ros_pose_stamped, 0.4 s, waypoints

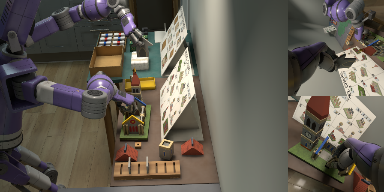R 465 -235 93, 1 0 -100, 85 -53 1, 15, tips 15 30 124, 24 60 125, 6 59 125, -10 34 66. L 612 -144 381, 54 -34 -77, 54 84 1, 1, tips 16 -38 124, 23 -54 125, 9 -54 125, -9 -34 65. Base. Camera -103 -1550 1166, 37 74 -57, 87 -49 -7
right_pose: {position: {x: 0.4651, y: -0.2352, z: 0.0926}, orientation: {x: 0.875, y: 0.484, z: 0.005, w: 0.002}}
right_gripper: {position: 0.0149}
right_thumb: {thumb_x: 0.0151, thumb_y: 0.0295, thumb_z: 0.1238}
right_index: {index_x: 0.0238, index_y: 0.0597, index_z: 0.1251}
right_middle: {middle_x: 0.0061, middle_y: 0.0592, middle_z: 0.1252}
right_ring: {ring_x: -0.0095, ring_y: 0.0337, ring_z: 0.0658}
left_pose: {position: {x: 0.6121, y: -0.1443, z: 0.3810}, orientation: {x: 0.267, y: 0.901, z: -0.094, w: 0.327}}
left_gripper: {position: 0.0009}
left_thumb: {thumb_x: 0.0155, thumb_y: -0.0381, thumb_z: 0.1240}
left_index: {index_x: 0.0234, index_y: -0.0540, index_z: 0.1254}
left_middle: {middle_x: 0.0091, middle_y: -0.0540, middle_z: 0.1248}
left_ring: {ring_x: -0.0095, ring_y: -0.0341, ring_z: 0.0653}
base: {forward: 0.0000, left: 0.0000, turn_left: 0.000}

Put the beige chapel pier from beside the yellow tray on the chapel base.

right_pose: {position: {x: 0.4651, y: -0.2356, z: 0.0809}, orientation: {x: 0.874, y: 0.486, z: 0.001, w: 0.004}}
right_gripper: {position: 0.0001}
right_thumb: {thumb_x: 0.0180, thumb_y: 0.0532, thumb_z: 0.1148}
right_index: {index_x: 0.0218, index_y: 0.0480, index_z: 0.1206}
right_middle: {middle_x: 0.0055, middle_y: 0.0483, middle_z: 0.1198}
right_ring: {ring_x: -0.0095, ring_y: 0.0339, ring_z: 0.0655}
left_pose: {position: {x: 0.6120, y: -0.1443, z: 0.3811}, orientation: {x: 0.267, y: 0.901, z: -0.094, w: 0.327}}
left_gripper: {position: 0.0000}
left_thumb: {thumb_x: 0.0188, thumb_y: -0.0655, thumb_z: 0.1112}
left_index: {index_x: 0.0211, index_y: -0.0408, index_z: 0.1193}
left_middle: {middle_x: 0.0056, middle_y: -0.0411, middle_z: 0.1179}
left_ring: {ring_x: -0.0095, ring_y: -0.0341, ring_z: 0.0654}
